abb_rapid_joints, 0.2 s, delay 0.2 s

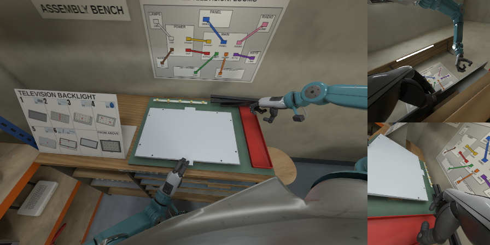R joints 55 94 -82 99 114 -26 -40, 382 -490 132, 0 0 -100, 91 42 0, 19, tips 17 23 107, 17 71 108, 7 44 74. L joints 20 11 -87 65 -132 -61 155, 321 -110 53, 63 -74 -26, -18 19 -97, 0, tips 15 -39 125, 21 -54 125, 4 -54 126. Torso joints 390. Base. Head -20 52. Camera 113 -26 620, 58 -21 -79, -34 -94 0
T_ROB_R: MoveAbsJ [54.8,94.3,-81.6,99.3,114.0,-26.0,-39.5], vmax, fine, tool0;
T_ROB_R: g_MoveTo 19.4;
T_ROB_R: Set_thumb [16.9,22.8,106.6];
T_ROB_R: Set_index [17.2,70.8,107.7];
T_ROB_R: Set_middle [6.6,43.6,74.4];
T_ROB_L: MoveAbsJ [19.9,11.2,-87.2,64.9,-131.9,-61.1,155.5], vmax, fine, tool0;
T_ROB_L: g_MoveTo 0.0;
T_ROB_L: Set_thumb [15.0,-39.4,124.8];
T_ROB_L: Set_index [21.2,-53.6,125.3];
T_ROB_L: Set_middle [4.2,-54.2,125.6];
Set_torso [390.4];
Set_base [0.0,0.0,0.0];
Set_head [-19.9,51.9];

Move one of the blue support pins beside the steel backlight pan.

T_ROB_R: MoveAbsJ [54.8,94.3,-81.6,99.3,114.3,-26.2,-39.9], vmax, fine, tool0;
T_ROB_R: g_MoveTo 16.6;
T_ROB_R: Set_thumb [16.5,24.5,106.6];
T_ROB_R: Set_index [17.1,67.1,107.7];
T_ROB_R: Set_middle [6.6,43.6,74.3];
T_ROB_L: MoveAbsJ [16.0,19.9,-77.7,93.4,-116.5,-36.3,138.1], vmax, fine, tool0;
T_ROB_L: Set_thumb [18.9,-69.3,109.2];
T_ROB_L: Set_index [19.2,-35.0,115.9];
T_ROB_L: Set_middle [5.0,-45.2,119.9];
Set_base [-0.1,0.1,0.0];
Set_head [-19.8,51.9];
